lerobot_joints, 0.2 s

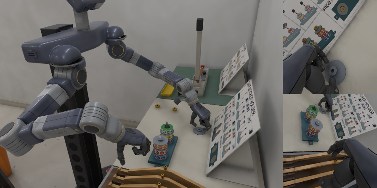R joints 91 71 -73 99 101 -84 -48, 396 -363 182, 0 0 -100, 60 80 0, 65, tips 15 7 125, 24 87 125, 6 87 125, -10 40 66, -21 39 60. L joints 35 55 -84 80 41 -54 22, 576 91 15, 0 0 -100, -91 42 0, 23, tips 16 -20 107, 17 -73 108, 6 -44 74, -10 -40 66, -22 -39 60. Torso joints 590. Base. Camera 637 -874 697, -32 83 -45, 94 34 -5
{"right_j1.pos": 90.9, "right_j2.pos": 71.1, "right_j3.pos": -72.8, "right_j4.pos": 98.9, "right_j5.pos": 100.8, "right_j6.pos": -84.3, "right_j7.pos": -47.8, "right_grip.pos": 67, "right_thumb_x.pos": 14.9, "right_thumb_y.pos": 6.8, "right_thumb_z.pos": 124.5, "right_index_x.pos": 24.0, "right_index_y.pos": 86.5, "right_index_z.pos": 125.3, "right_middle_x.pos": 6.5, "right_middle_y.pos": 86.7, "right_middle_z.pos": 125.4, "right_ring_x.pos": -9.8, "right_ring_y.pos": 40.4, "right_ring_z.pos": 65.8, "right_little_x.pos": -21.1, "right_little_y.pos": 38.9, "right_little_z.pos": 59.5, "left_j1.pos": 35.4, "left_j2.pos": 54.8, "left_j3.pos": -83.6, "left_j4.pos": 79.7, "left_j5.pos": 41.1, "left_j6.pos": -54.1, "left_j7.pos": 22.2, "left_grip.pos": 24, "left_thumb_x.pos": 16.3, "left_thumb_y.pos": -20.0, "left_thumb_z.pos": 106.6, "left_index_x.pos": 16.7, "left_index_y.pos": -73.1, "left_index_z.pos": 107.9, "left_middle_x.pos": 6.4, "left_middle_y.pos": -43.8, "left_middle_z.pos": 74.0, "left_ring_x.pos": -9.6, "left_ring_y.pos": -40.3, "left_ring_z.pos": 65.6, "left_little_x.pos": -21.5, "left_little_y.pos": -39.3, "left_little_z.pos": 59.8, "t1.pos": 589.7, "forward.pos": 0.0, "left.pos": 0.0, "turn_left.pos": 0.0}

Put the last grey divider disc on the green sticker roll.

{"right_j1.pos": 90.9, "right_j2.pos": 71.1, "right_j3.pos": -72.8, "right_j4.pos": 98.9, "right_j5.pos": 100.9, "right_j6.pos": -84.3, "right_j7.pos": -47.8, "right_grip.pos": 67, "right_thumb_x.pos": 14.9, "right_thumb_y.pos": 6.6, "right_thumb_z.pos": 124.5, "right_index_x.pos": 24.0, "right_index_y.pos": 86.1, "right_index_z.pos": 125.4, "right_middle_x.pos": 6.4, "right_middle_y.pos": 86.9, "right_middle_z.pos": 125.4, "right_ring_x.pos": -9.8, "right_ring_y.pos": 40.4, "right_ring_z.pos": 65.3, "right_little_x.pos": -20.9, "right_little_y.pos": 38.8, "right_little_z.pos": 59.6, "left_j1.pos": 35.4, "left_j2.pos": 53.3, "left_j3.pos": -84.3, "left_j4.pos": 78.6, "left_j5.pos": 39.4, "left_j6.pos": -52.7, "left_j7.pos": 22.2, "left_grip.pos": 24, "left_thumb_x.pos": 16.0, "left_thumb_y.pos": -19.9, "left_thumb_z.pos": 106.9, "left_index_x.pos": 16.7, "left_index_y.pos": -73.1, "left_index_z.pos": 107.8, "left_middle_x.pos": 6.4, "left_middle_y.pos": -43.8, "left_middle_z.pos": 73.6, "left_ring_x.pos": -9.6, "left_ring_y.pos": -40.3, "left_ring_z.pos": 65.7, "left_little_x.pos": -21.2, "left_little_y.pos": -38.9, "left_little_z.pos": 59.5, "t1.pos": 589.8, "forward.pos": -0.2, "left.pos": 0.2, "turn_left.pos": 0.0}
